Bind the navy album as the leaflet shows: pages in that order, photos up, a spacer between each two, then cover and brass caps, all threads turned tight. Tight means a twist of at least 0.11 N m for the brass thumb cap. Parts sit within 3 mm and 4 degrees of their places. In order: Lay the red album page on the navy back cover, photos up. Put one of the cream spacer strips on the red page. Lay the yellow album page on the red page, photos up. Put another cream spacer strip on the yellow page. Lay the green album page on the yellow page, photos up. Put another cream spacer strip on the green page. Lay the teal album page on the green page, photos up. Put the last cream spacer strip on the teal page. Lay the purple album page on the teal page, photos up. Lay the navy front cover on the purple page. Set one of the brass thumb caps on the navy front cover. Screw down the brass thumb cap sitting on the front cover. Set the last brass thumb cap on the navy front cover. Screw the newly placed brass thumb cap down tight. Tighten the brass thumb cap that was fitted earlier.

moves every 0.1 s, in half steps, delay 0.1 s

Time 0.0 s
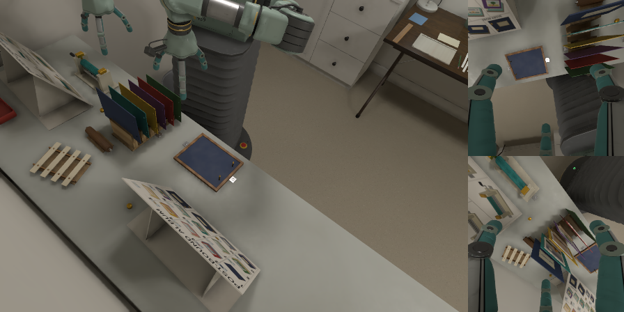C555 R416660471500600500593500464142t500418647i571541647m429541647e385582533 L482652422500600500407500536142t500582647i571459647m429459647e551604417

R504498502 L504498502
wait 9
B496501505
B485505518
B470509536
R512492509 B455512552
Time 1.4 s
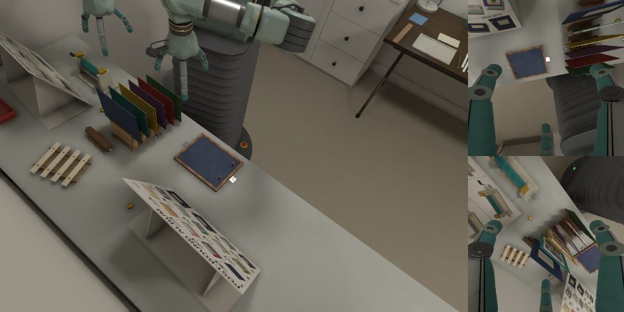C555 R417661470501600500594499465142t500418647i571541647m429541647e387582532 L484652422501600501406500535142t500582647i571459647m429459647e555604419

B445514564
L511492513 B440516569
B441516569
B446514563
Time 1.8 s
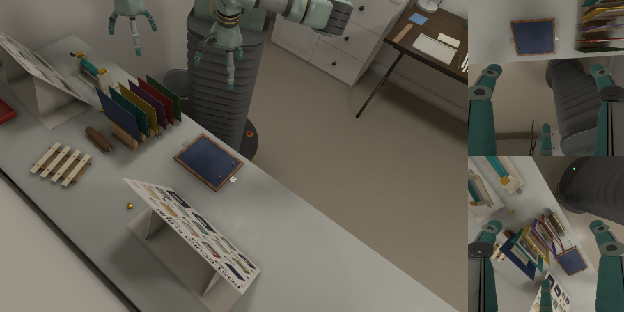C555 R438660473500600500598500479142t500418647i571541647m429541647e400582529 L512652435500600500402500521142t500582647i571459647m429459647e586604446

B456511553
B470508537
B486504518
hold
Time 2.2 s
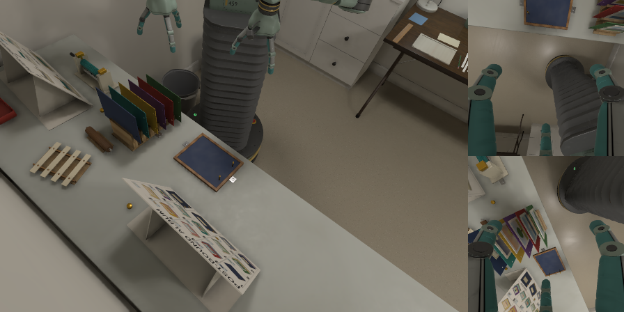C555 R463660481500600500600500497142t500418647i571541647m429541647e413582527 L542651456500600500400500503142t500582647i571459647m429459647e608604473

hold
hold
hold
hold
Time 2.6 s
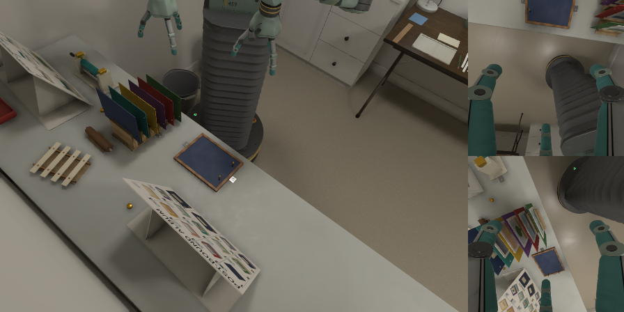C555 R462661478500600501600500497142t500418647i571541647m429541647e414582527 L542653454500600501400500502142t500582647i571459647m429459647e609604475

hold
hold
hold
hold
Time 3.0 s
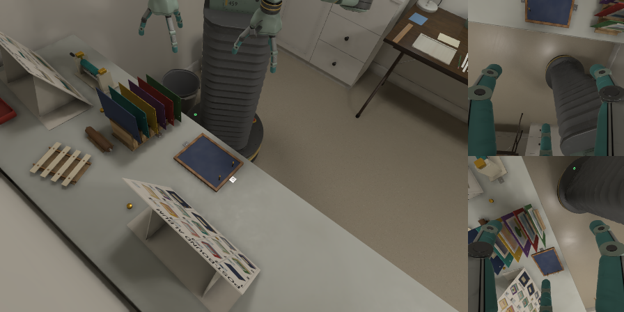C555 R463660481500600500600500497142t500418647i571541647m429541647e414582527 L542651456500600500400500503142t500582647i571459647m429459647e609604475

R502502500 L502502500
R502512504e502516496 L502512504e500516500
R504528506e502534496 L504528506e500534500
R504546506e502552496 L504546506e498552500
